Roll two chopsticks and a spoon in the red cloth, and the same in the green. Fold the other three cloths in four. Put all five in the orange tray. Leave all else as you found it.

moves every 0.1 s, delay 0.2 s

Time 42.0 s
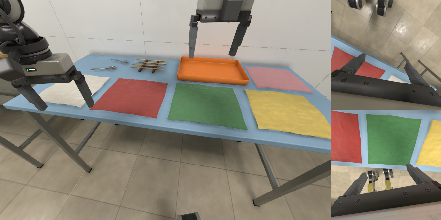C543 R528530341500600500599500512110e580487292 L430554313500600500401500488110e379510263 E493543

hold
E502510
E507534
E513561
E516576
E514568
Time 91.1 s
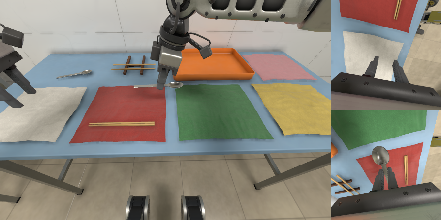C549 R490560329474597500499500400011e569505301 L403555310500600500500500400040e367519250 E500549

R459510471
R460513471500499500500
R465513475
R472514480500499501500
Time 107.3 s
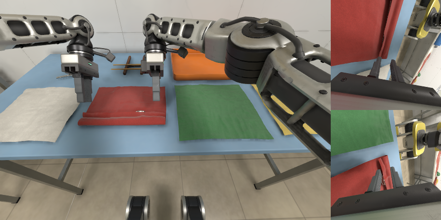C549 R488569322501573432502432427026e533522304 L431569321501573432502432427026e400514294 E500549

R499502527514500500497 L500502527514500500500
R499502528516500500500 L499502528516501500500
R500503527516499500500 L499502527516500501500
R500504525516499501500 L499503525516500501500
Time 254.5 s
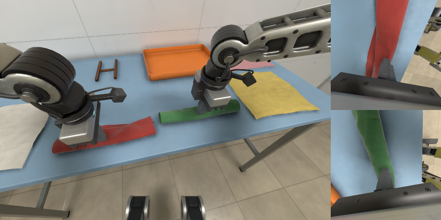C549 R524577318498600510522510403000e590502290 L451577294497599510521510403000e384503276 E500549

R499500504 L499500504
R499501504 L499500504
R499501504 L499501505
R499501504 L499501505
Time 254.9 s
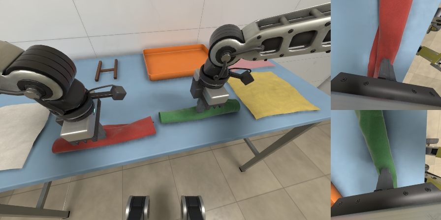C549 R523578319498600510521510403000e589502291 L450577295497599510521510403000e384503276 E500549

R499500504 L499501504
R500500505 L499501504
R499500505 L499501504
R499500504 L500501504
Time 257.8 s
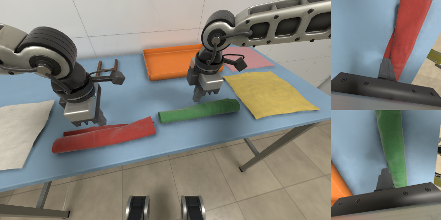C549 R522573328498600510522510403000e586502293 L449574304497599510521510403000e384503276 E500549

R504501481 L505500476
R503502486 L504501482e501497500
R502504492 L502504490e502497501
R501508496 L501508495
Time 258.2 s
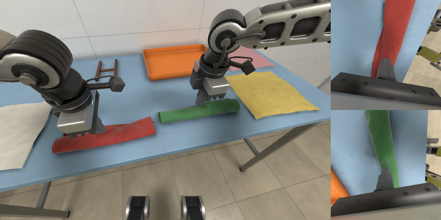C549 R523572321498599510522510403000e590501290 L451573296497599510521511403000e383502275 E500549

R500511496 L501510497
R500510498 L500509498
R500508499 L500507499
R500505500 L500504500
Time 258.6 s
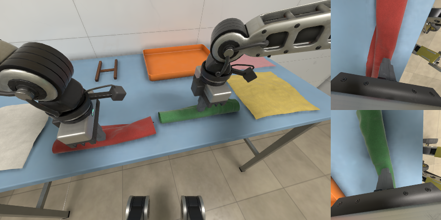C549 R524576318498600510521510403000e591502290 L451576293497599510521511403000e384502276 E500549

hold
hold
hold
R500500500
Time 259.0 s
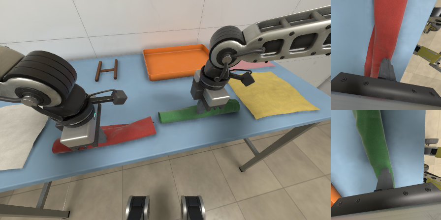C549 R524578318498600510522510403000e590503291 L451578292497599510521510403000e384503276 E500549

R500501500 L500501500
R500502500
R500502500 L500501500
R500502500
R500502500 L500501500
R500502500
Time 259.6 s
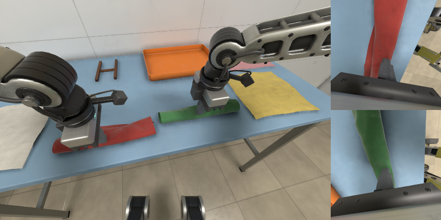C549 R524579318498600510522510403000e590504291 L451578292497599510521510403000e384503277 E500549

R500503501 L500501500
R500503501
R500503500 L500501501
R500503500
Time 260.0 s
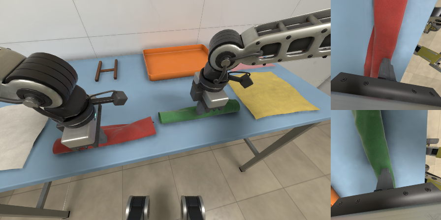C549 R524580319498600510522510403000e590504291 L451579292497599510521510403000e384504277 E500549

L500501500
L500501500
hold
hold
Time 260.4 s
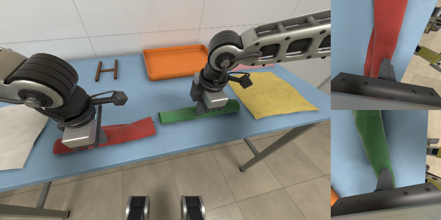C549 R524580319498599510522510403000e590504291 L451579293497599510521510403000e384504277 E500549

hold
hold
hold
hold
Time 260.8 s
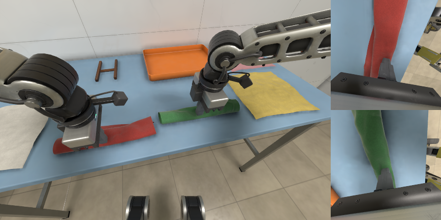C549 R524580319498600510522510403000e590504291 L451579293497599510521510403000e384504277 E500549

hold
hold
hold
R500503501 L500501501
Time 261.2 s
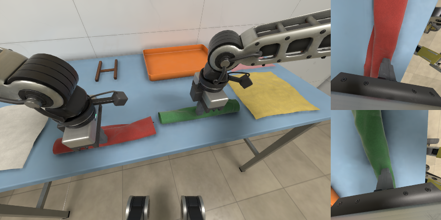C549 R524580319498600510522510403000e590504291 L451579293497599510521510403000e384504277 E500549

R500502502 L499501502
R500502502 L499501503
R500502503 L499500504
R500502503 L499500504
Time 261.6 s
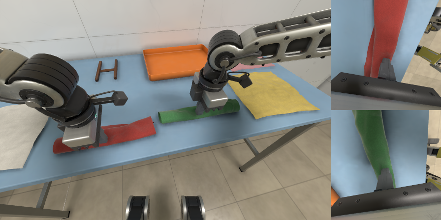C549 R524580319498600510522510403000e590504291 L451579293497599510521510403000e384504277 E500549

R499502503 L499501504
R499501503 L499501504
R500501504 L499501504
R500501504 L499501504
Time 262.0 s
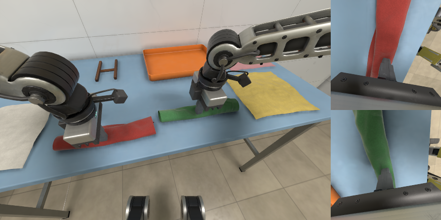C549 R523580320498600510522510403000e590504292 L451579295497599510521510403000e384504277 E500549

R499501503 L500501504
R499501503 L500501504
R499501503 L499501504
R500501503 L499501503
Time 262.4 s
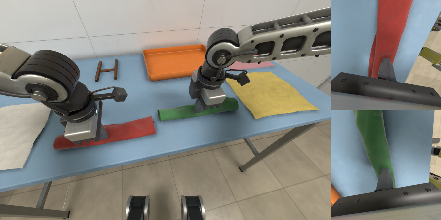C549 R523580321498600510521510403000e589505292 L450579296497599510521510403000e384505277 E500549

R500501504 L499501503
R499501504 L499502504
R499501503 L499502504
R499501503 L499501504
